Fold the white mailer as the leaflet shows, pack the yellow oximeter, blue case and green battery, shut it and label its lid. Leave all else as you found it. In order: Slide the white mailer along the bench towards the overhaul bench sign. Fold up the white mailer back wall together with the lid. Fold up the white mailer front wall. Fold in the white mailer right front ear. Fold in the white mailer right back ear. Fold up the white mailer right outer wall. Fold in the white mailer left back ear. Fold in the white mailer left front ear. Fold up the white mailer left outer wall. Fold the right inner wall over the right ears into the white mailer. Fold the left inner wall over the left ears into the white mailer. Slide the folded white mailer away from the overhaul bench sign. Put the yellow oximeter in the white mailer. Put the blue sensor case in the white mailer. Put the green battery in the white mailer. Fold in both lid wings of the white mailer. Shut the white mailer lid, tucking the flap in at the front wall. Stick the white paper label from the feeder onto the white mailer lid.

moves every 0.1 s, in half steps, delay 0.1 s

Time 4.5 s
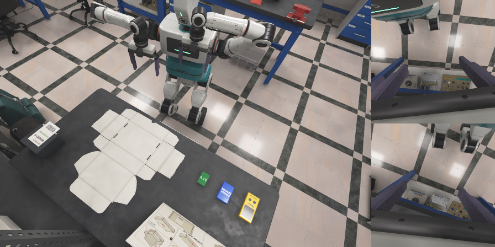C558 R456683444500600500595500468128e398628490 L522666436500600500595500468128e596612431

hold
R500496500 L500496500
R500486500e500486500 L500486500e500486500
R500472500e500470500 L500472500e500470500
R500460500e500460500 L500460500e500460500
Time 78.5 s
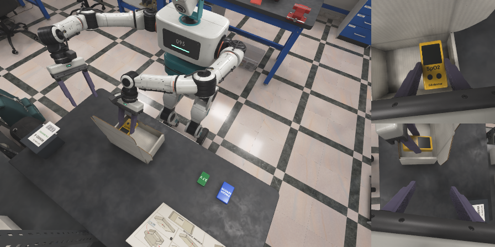C558 R398664372519590461433483428086e389627469 L440698353480591464413500549055e526621363

L500562500
L500540500500500500510
L500518500500498500507
hold
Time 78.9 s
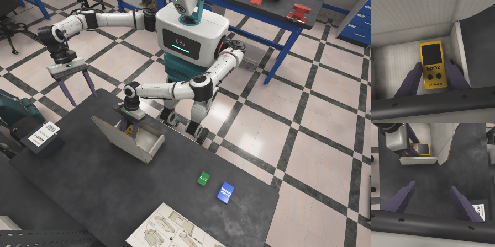C558 R399664372519590461433483428086e389627469 L439709352479591463413500549055e524627363

L502504502500500500500
hold
hold
L500492498
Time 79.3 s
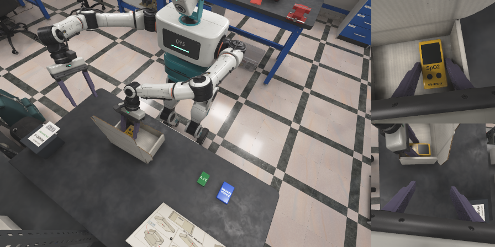C558 R398664372519590461433483428086e389627469 L440710353479591463413500549062e524628363

L500452498
L502408500500500500523
L516394495
L534406487
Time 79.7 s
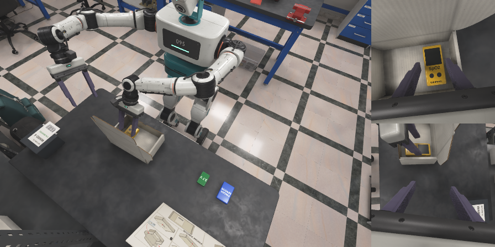C558 R398664372519590461433483428086e389627469 L440697352479590463413500549062e526622363

L573442468
L608480453
L626498446e625484460
L628500448500502498500
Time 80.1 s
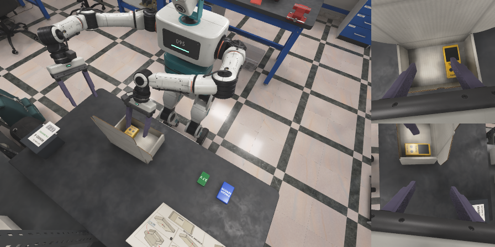C558 R399664372520590461433483428086e389627469 L462686343479590463413500549085e549613354

L626498450
L628502446
L626504442
L622508438502502498500e626514514
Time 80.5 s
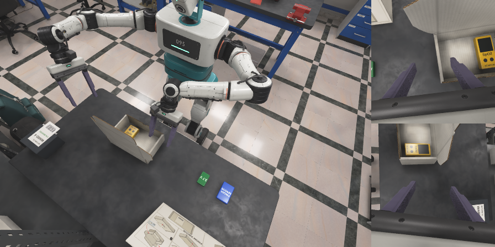C558 R398664372520590461433483428086e389627469 L489686331478590463413500550085e578615352

L616512432
L612516428
L611520424500500500500
L609520419500502500500
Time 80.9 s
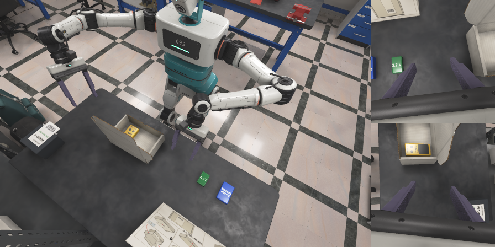C558 R398664372520590461433483428086e389627469 L515689316478591464414499551085e602621358

L609522419e567524534
L607520419498502498500e553516532
L607518419
L607520419498502500500
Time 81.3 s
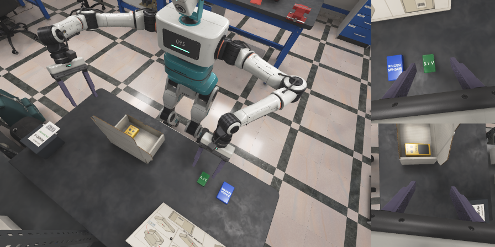C558 R398664372519590461433483428086e389627469 L538693298478591464415500553085e615626365

L607522419500502500500
L600520427500502498500
L561510456
L521502485
